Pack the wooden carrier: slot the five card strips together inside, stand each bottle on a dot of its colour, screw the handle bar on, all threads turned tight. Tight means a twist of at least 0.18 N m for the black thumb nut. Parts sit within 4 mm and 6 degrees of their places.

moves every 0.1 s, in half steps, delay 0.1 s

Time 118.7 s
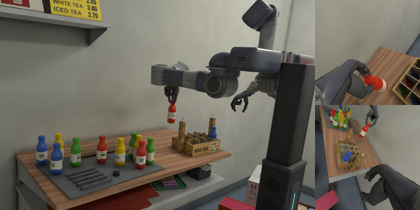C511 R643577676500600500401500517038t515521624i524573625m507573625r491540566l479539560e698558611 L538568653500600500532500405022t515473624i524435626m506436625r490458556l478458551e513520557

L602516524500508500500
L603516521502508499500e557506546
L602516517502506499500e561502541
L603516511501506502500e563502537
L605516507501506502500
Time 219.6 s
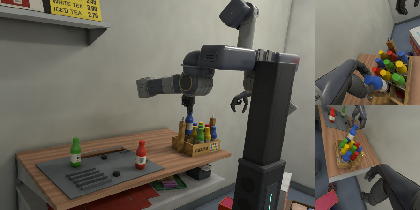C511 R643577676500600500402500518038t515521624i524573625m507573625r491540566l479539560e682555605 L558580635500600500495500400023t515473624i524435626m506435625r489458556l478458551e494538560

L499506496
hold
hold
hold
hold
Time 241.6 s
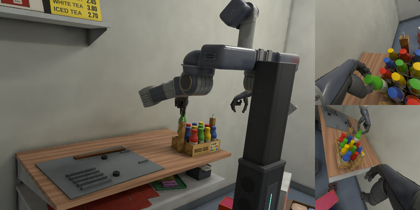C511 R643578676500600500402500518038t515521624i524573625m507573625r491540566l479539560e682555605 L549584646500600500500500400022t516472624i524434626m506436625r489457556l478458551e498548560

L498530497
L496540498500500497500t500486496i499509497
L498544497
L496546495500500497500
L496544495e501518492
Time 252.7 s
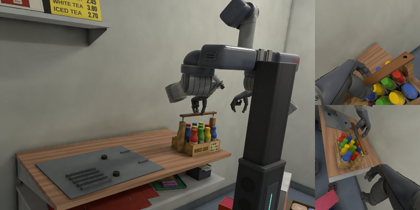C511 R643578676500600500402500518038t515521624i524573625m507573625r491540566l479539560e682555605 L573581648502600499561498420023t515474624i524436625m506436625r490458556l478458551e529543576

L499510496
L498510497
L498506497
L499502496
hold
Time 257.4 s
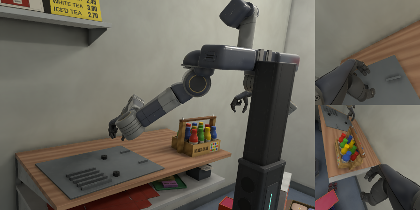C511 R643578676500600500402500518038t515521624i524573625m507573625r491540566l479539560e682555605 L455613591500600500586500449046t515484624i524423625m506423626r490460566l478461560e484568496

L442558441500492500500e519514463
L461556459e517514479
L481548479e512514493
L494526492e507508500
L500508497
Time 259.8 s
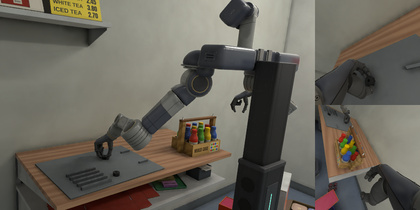C511 R643578676500600500402500518038t515521624i524573625m507573625r491540566l479539560e682555605 L444633580500600500588500453025t515476625i524435626m506436626r490460566l478461560e489574491

Lt501487496i499504498m500504497r500500497l501500497
Lt501485496i499506498m500507497
Li499507498r500500497l501500497
Lr500500497l501499497
L502494499
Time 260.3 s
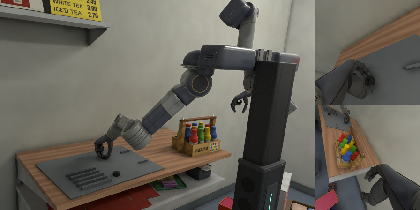C511 R643578676500600500402500518038t515521624i524573625m507573625r491540566l479539560e682555605 L444633580500600500588500453023t515473624i524434625m506436625r490460562l479461556e489574491

L502476499r500500497l500500498
L502456499l500500498e485484497
L510432503r500499497l500500498e479478496
L524414509500504500500e477474500
L544410522500510500500l500499499e477474510
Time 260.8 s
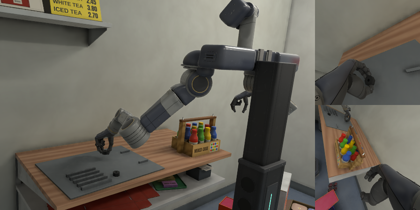C511 R643578676500600500402500518038t515521624i524573625m507573625r491540566l479539560e682555605 L446622581500600500588500453023t515473624i524434625m506436625r490460558l479460553e486570490

L561416534500514500500e477478520
L574428541500516500500t502487497r500499499l500499499e479482531
L580438545500516500500e480482540
L582446545500518500500e481482547
L586452547500520500500r499499499l500499499e483484553
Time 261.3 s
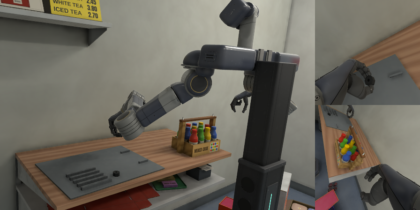C511 R643577676500600500402500518038t515521624i524573625m507573625r491540566l479539560e682555605 L464601591499600500581501441023t515473624i524434625m506436625r490459557l478459551e480564499

L589456548499520498500e486484561
L592460548499520498500e491484567
L592464548500518500500e496484571
L592466551500518500500e500482576
L592468551502520499500e504480578
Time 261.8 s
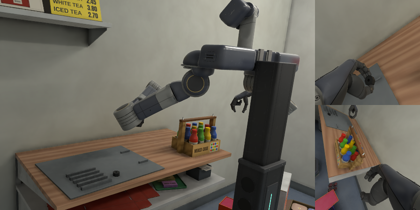C511 R643578676500600500402500518038t515521624i524573625m507573625r491540566l479539560e682554605 L489591605499600500569500427023t515473624i524434625m506436625r490458556l478458551e478560517

L593472550502520499500e510480578
L592472548500520500500e516480581
L593474550500520500500e522478581
L593476550502520499500e528478579
L593476552502520499500e534478577
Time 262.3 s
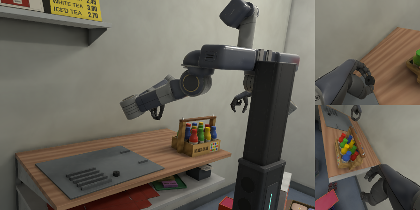C511 R643578676500600500402500518038t515521624i524573625m507573625r491540566l479539560e682555605 L512584618499600500556500417023t515473624i524434625m506436625r490458556l478458551e482555535

L594476551502522499500e540476575
L593476550502522499500e545474572
L593480550500520500500e551474570
L593480550500520500500e557474567
L594480551502520499500e560474562
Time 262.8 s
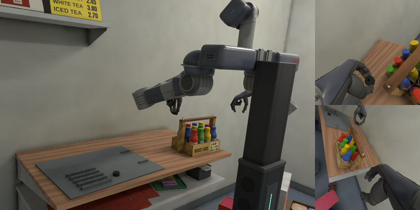C511 R643578676500600500402500518038t515521624i524573625m507573625r491540566l479539560e682555605 L540577635500600499536500407023t515473624i524434625m506436625r490458556l478458551e496547559

L594482551502520499500e564474557
L593482550502520499500e571474554
L593482550503520500500e574474547
L594482551503522500500e578472543
L596484550502522499500e586472540
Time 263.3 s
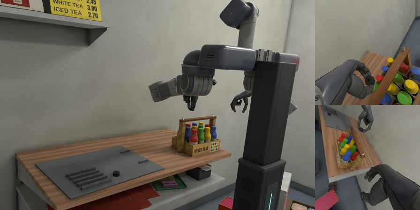C511 R643578676500600500402500518038t515521624i524573625m507573625r491540566l479539560e682555605 L566573649500600500518500402023t515473624i524434625m506436625r490458556l478458551e516539573

L596484550502520499500e591470534
L593484550502520499500e596470527
L590486549503520500500e600466519
L586488547503520500500
L564500534502514499500
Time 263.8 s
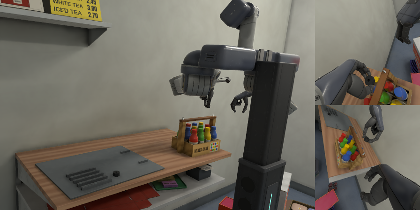C511 R643578676500600500402500518038t515521624i524573625m507573625r491540566l479539560e682555605 L592569664500600500498500400023t515473624i524434625m506436625r490458556l478458551e542530580

L537516519502508499500
L513516507
L502510499
Lt500487497r500499500
L498500497
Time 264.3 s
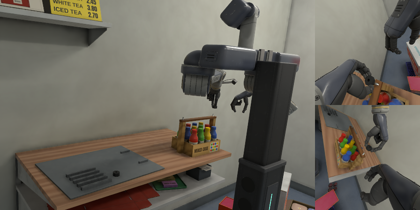C511 R643578676500600500402500518038t515521624i524573625m507573625r491540566l479539560e682555605 L600572668500600500493500400023t515473624i524434625m506436625r490458556l478458551e550529579

hold
hold
Lt501492498i500505499m500504499
hold
hold
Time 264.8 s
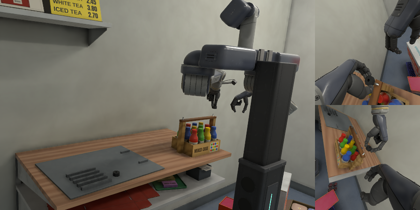C511 R643578676500600500402500518038t515521624i524573625m507573625r491540566l479539560e682555605 L600572669500600500493500400023t514473624i524435625m506436625r490457556l478458551e550529579

hold
L498500494
L497500492
hold
hold
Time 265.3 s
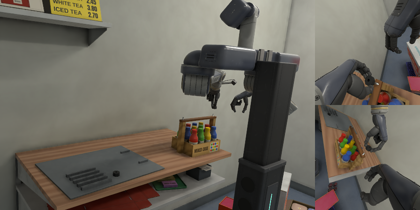C511 R643578676500600500402500518038t515521624i524573625m507573625r491540566l479539560e682555605 L600572668500600500493500400023t514474624i524435625m507436625r490457556l478458551e549530579

Lt502491498
hold
L499502496
L499512496
L499520496498500501500
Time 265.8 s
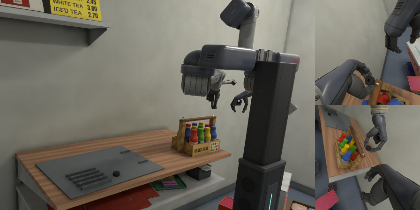C511 R643578676500600500402500518038t515521624i524573625m507573625r491540566l479539560e682555605 L600574668500600500493500400023t515474624i524435625m507436625r490457556l478458551e549531579

L499526496t502490498m499505498
L499526496
L498522494i498506498
L499516496t501489497
L499510496
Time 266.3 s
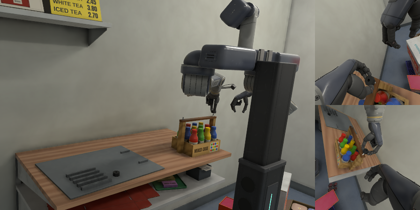C511 R643578676500600500402500518038t515521624i524573625m507573625r491540566l479539560e682555605 L600580668500600499493499400023t515474624i524435625m506436625r490457556l478458551e550533579

L499506496
L499506496t501488497
hold
L499500496
Li499507498
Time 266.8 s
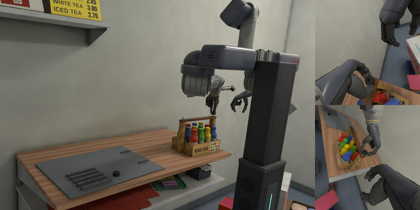C511 R643578676500600500402500518038t515521624i524573625m507573625r491540566l479539560e682555605 L600582668500600499493499400023t515473624i523434625m506436625r490457556l478458551e550534578

Lm500505498
Lt501487497
L499500496
L499506496
L499508496
L499508496
L498504494502516499500
L498502494500550500500
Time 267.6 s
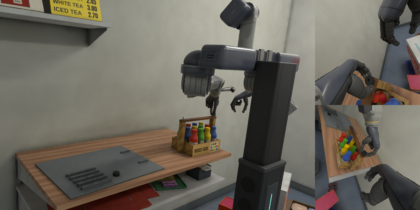C511 R643578676500600500402500518038t515521624i524573625m507573625r491540566l479539560e682555605 L600584668500600500491500400023t515473624i524435625m505437625r490457556l478458551e549536578

L499502496500568500500
L499500496500560500500
L499500496502542499500
L499500496500520500500
hold
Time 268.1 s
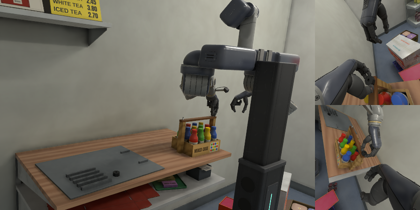C511 R643578676500600500402500518038t515521624i524573625m507573625r491540566l479539560e682555605 L600584668500600500447500415023t515473624i524434625m505437625r490457556l478458551e548536578

L498500494500500500500
hold
Lt499488497i499508498
Lt500493498i500505499m500503499
Lt500499500i500501500m500501500
